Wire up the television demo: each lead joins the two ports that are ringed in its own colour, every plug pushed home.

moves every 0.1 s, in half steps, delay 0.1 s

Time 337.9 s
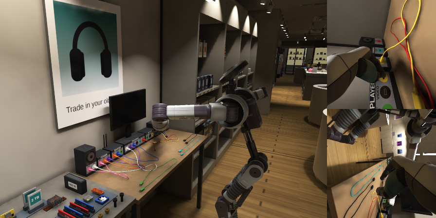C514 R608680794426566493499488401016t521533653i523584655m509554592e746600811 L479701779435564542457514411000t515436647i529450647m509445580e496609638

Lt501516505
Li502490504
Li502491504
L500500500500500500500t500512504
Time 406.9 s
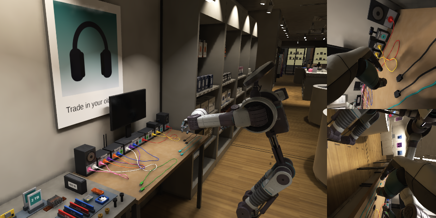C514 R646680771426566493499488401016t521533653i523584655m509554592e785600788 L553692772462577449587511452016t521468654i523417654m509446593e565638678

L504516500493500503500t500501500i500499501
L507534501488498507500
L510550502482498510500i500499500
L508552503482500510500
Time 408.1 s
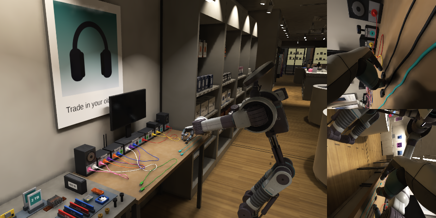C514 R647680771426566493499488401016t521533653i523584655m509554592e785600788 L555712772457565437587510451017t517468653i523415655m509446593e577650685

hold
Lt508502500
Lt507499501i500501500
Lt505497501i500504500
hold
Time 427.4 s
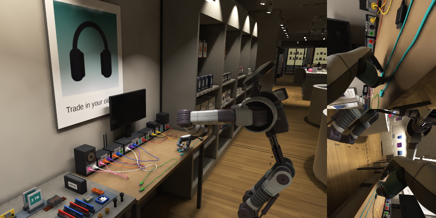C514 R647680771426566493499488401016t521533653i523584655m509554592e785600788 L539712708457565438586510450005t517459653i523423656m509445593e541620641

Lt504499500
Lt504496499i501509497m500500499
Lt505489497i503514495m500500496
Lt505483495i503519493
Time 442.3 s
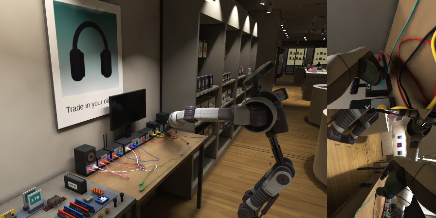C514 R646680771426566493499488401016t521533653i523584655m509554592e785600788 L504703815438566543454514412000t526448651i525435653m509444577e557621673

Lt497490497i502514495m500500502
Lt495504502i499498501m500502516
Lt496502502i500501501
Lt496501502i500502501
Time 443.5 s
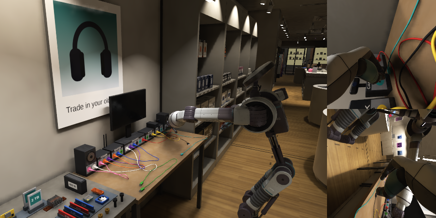C514 R646680771426566493499488401016t521533653i523584655m509554592e785600788 L504703815438566543454514412000t521450653i526436655m509446588e557621673

Lt500497498i501502499m500499497
Lt500497499i501503499m500499499
Lt500497499i500499500m500500502
Lm500500503
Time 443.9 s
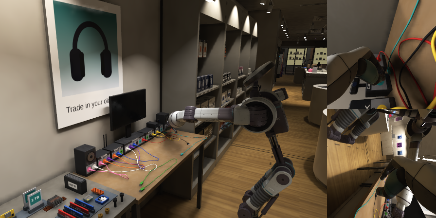C514 R646680771426566493499488401016t521533653i523584655m509554592e785600788 L504703815438566543454514412000t521453653i527437655m509445584e557621673

Lm500500503
L500502500m500500503
Le502490506
Lt500497499e502488506
Le503484507
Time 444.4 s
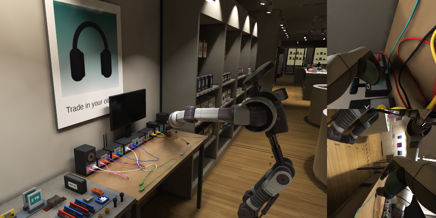C514 R646680771426566493499488401016t521533653i523584655m509554592e785600788 L504703815438566543454514412000t521453653i526437655m509446589e557621673

Le504482509
L502500499e501480508
Le504478514
hold
L501498502497496499500t500498499i500496501
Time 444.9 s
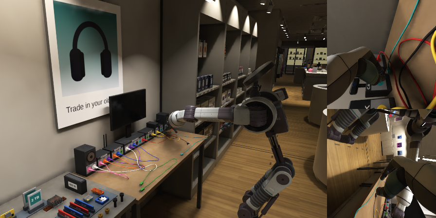C514 R646680771426566493499488401016t521533653i523584655m509554592e785600788 L504703815438566543454514412000t521453653i526437655m509446589e557620674

L503484512495486493500t500504499i499489502m500500501
L509472520491476489500t500513500i498478503m500500503e506524504
L515466524488470483500t500517500i498477502m500500504e512536508
L510466522491470484500i497482499e521532517
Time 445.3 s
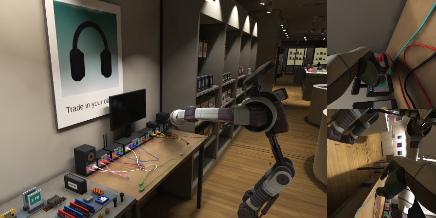C514 R646680771426567493499488401016t521533653i523584655m509554592e785600788 L505700817438571533465513407003t521460653i525427657m509446591e558621675

L505468522494474487500t500506500i498492497e524520525
L505480515496482491500i499498498e520514522
Le509510511
L499494503500496500500i500501500
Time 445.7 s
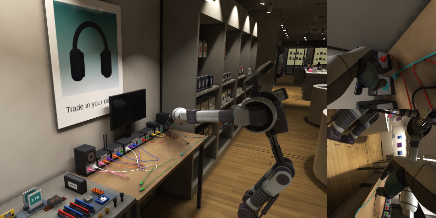C514 R646680771426567493499488401016t521533653i523584655m509554592e785600788 L507695821440578520482511402019t521469653i523415655m509446593e562626679

Lt501499500
hold
L500506500500502500500t500498500i499501499
L498520501499508498500t500497500i500505499m500500499e507524501
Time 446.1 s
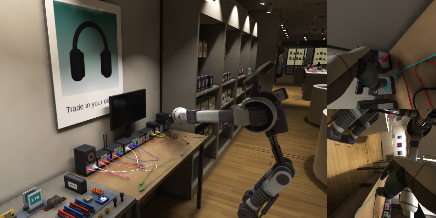C514 R646680771426566493499488401016t521533653i523584655m509554592e785600788 L507695820440578519482511402017t521468653i523416655m509446593e562626680

L497538499498512494500t500501500i500501500m499500500e515540504
L495550498497512493500t500499500i500501500
L496548500499512492500i500498500m500500501
L498540501499512494500
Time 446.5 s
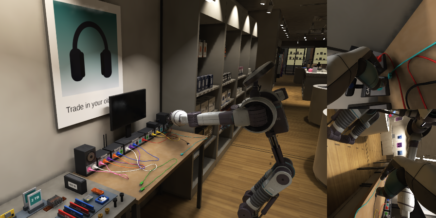C514 R646680771426567493499488401016t521533653i523584655m509554592e785600788 L506703820445581522475510404016t521468653i523418655m508446593e565633681

L497534499498510494500
L500524500497508497500
L501518502
L500508500500502500500
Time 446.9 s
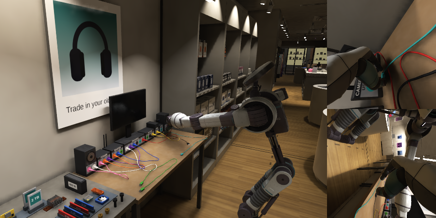C514 R646680771426567493499488401016t521533653i523584655m509554592e785600788 L507710820450583525469509405015t521467653i523417655m509446593e572639686

hold
hold
Lt501501501
L498504501t501499501i500501501
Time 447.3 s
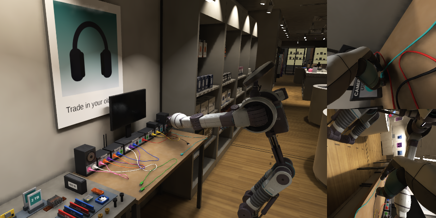C514 R646680771426566493499488401016t521533653i523584655m509554592e785600788 L507710820450583525469510406014t521466653i523417655m509446593e572639686

L498506501t501497500i500503500
L500508500t501495500i500504500
Lt501495500i500506500
hold
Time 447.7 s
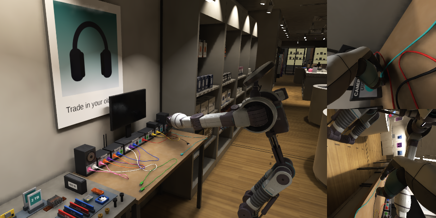C514 R647680771426566493499488401016t521533653i523584655m509554592e785600788 L507711820450583525469509405011t519464653i523419655m509446593e573639686

L498506501t502495500i500505500
Lt502495500i501506500
Lt502495500
Lt502497500
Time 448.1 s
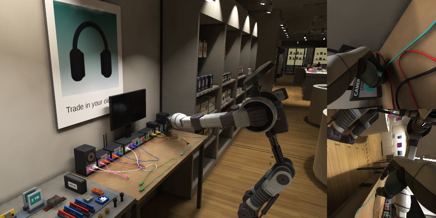C514 R647680771426566493499488401016t521533653i523584655m509554592e785600788 L507711820450583525469509405005t519460653i524425655m509446593e573639687

Lt503493498i501506498m500500499
Lt504487496i502511496m500501496
Lt504482494i502516494
Lm500500496
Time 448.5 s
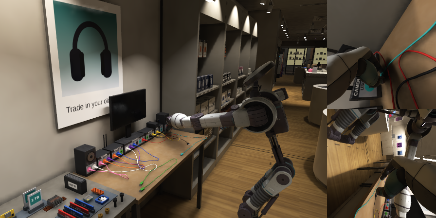C514 R646680771426566493499488401016t521533653i523584655m509554592e785600788 L506711820450583525469509405002t519459653i524427655m509446590e573639687

Li502516494m500500496
Lm500500496
Lt505484495m500500496
L501496497e484492489
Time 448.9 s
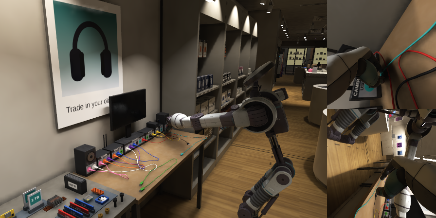C514 R646680771426566493499488401016t521533653i523584655m509554592e785600788 L507711820450583525469510406001t518458653i524427655m509446586e573639687

L508478492502502504500m500500496e457482462
L509466481505506511500t504485496i502514495m500500496
L510464467510512522500t503487496i502512496
L507478462512516528500t503485496i502514496m500499497
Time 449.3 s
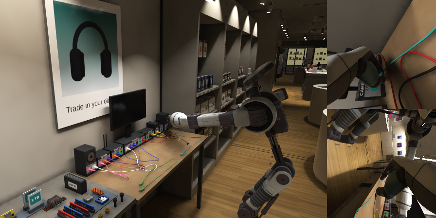C514 R646680771426566493499488401016t521533653i523584655m509554592e785600788 L508706818446579528466509407002t520459653i524427655m509446582e565636679

L502486469514518527500t504483495i503516495
L495496478511514521500m500499498
L489498490508510514500
L488498498506506508500t502487497i501512496m500499499
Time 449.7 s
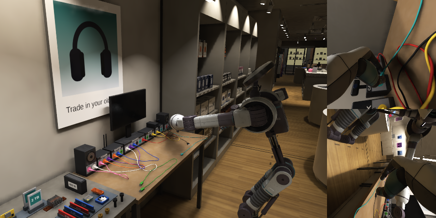C514 R646680771426566493499488401016t521533653i523584655m509554592e785600788 L507703813436566540454510412002t520458653i525427655m509445579e555635665

Lt502492498i500507497
L499502498501502502500
Lt502492498i501507498
Li501508498
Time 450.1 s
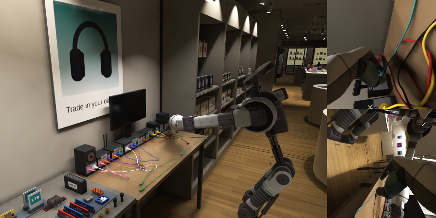C514 R646680771426566493499488401016t521533653i523584655m509554592e785600788 L506703813435563543451510413003t520459653i524426655m509444578e554635664

hold
hold
L498500501501500497500i501510497
L496500500502498495500t501491498
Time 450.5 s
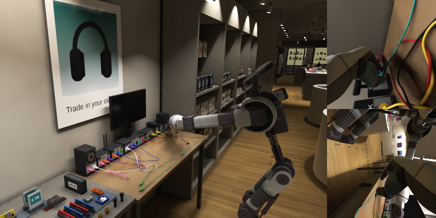C514 R646680771426566493499488401016t521533653i523584655m509554592e785600788 L506703813436563544451510413003t520459653i524426655m509444578e554635664

L494498501505498491500i502510497e500498500
L494500501506498489500
L494498501504498489500
L496498502502500495500
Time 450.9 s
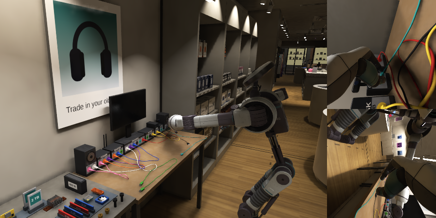C514 R646680771426566493499488401016t521533653i523584655m509554592e785600788 L504703813439566545454517413003t520459653i524427655m509444578e554634664

hold
L496500500
hold
L496502502
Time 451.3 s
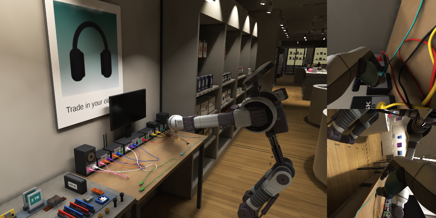C514 R646680771426566493499488401016t521533653i523584655m509554592e785600788 L504702813440566545454517413003t520459653i525427655m509444578e554635664

L500500504
L499500503
L496498500
L496500502
